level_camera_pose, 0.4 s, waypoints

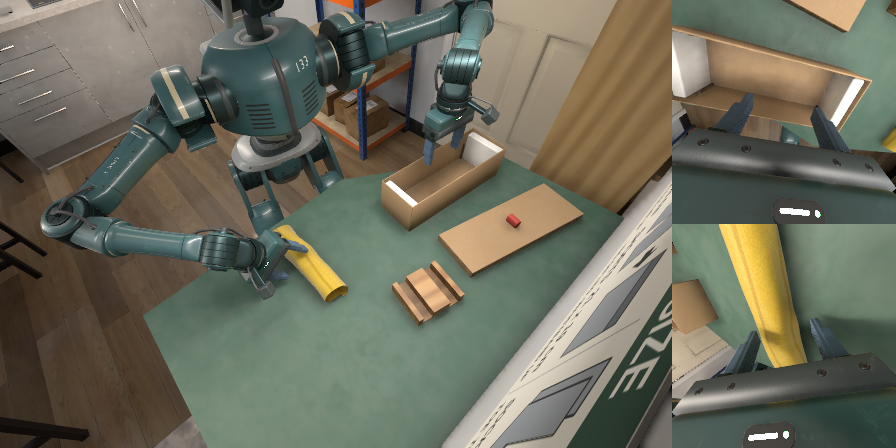R -160 647 391, 45 82 35, -64 57 -52, 71. L 210 539 620, 0 100 0, -82 0 -57, 80. Base. Camera 700, -7 79 61, 100 9 0
R460662348545582535436557448071 L553635405500600500418500443080 B500500500

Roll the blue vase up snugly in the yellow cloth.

R465657351512599509423515438084
